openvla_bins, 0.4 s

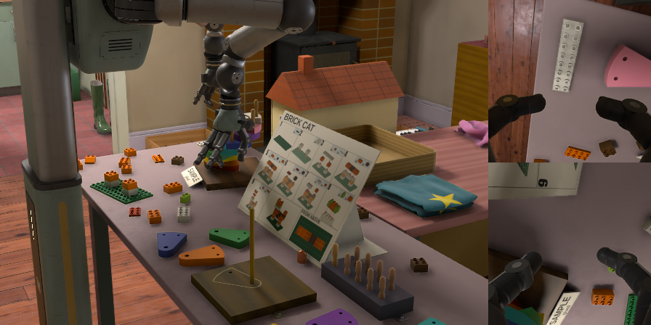R -37 -10 1969, 0 95 31, -74 21 -64, 53, tips 0 -36 145, 23 100 132, 0 34 146, -23 100 132. L -101 -191 2518, 0 95 31, 58 25 -77, 44, tips 0 33 130, 23 -99 132, 0 -29 130, -23 -100 132. Base. Camera 757, -1 -95 -32

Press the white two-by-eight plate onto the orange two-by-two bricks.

128 128 128 128 128 128 109 128 128 128 128 128 128 128 128 128 128 128 128 125 174 144 129 147 135 90 128 128 128 128 128 129 128 128 128 128 128 127 128 128 128
